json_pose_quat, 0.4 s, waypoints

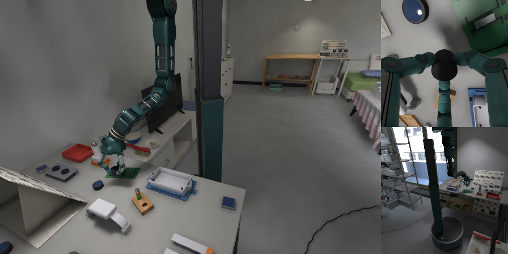R 375 275 84, 15 13 -98, -96 -21 -18, 29, tips 0 -23 151, 19 11 152, -20 11 151. Base. Camera 130 938 601, -13 -87 -47, -98 18 -6
{"arm": {"position": [0.375, 0.275, 0.084], "rotation": [0.099, -0.778, 0.620, -0.019], "gripper": 0.029, "thumb": [0.000, -0.023, 0.151], "index": [0.019, 0.011, 0.152], "middle": [-0.020, 0.011, 0.151]}, "base": [0.000, 0.000, 0.000]}

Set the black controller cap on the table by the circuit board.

{"arm": {"position": [0.372, 0.280, 0.027], "rotation": [-0.003, -0.787, 0.617, 0.003], "gripper": 0.014, "thumb": [0.000, -0.007, 0.143], "index": [-0.003, -0.002, 0.139], "middle": [0.002, -0.001, 0.139]}}
